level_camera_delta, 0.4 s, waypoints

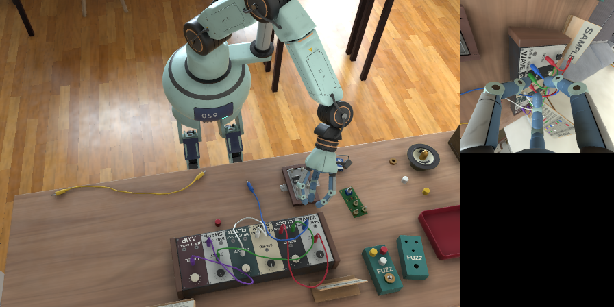R 240 1057 622, -20 74 -64, -11 -67 -74, 26, tips 0 -21 146, 19 11 147, -18 11 146. Base. Camera 1199, 1 80 60, 100 -1 0

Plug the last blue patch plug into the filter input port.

R488466522530488496500t500500500i500500500m500500500 B500500500
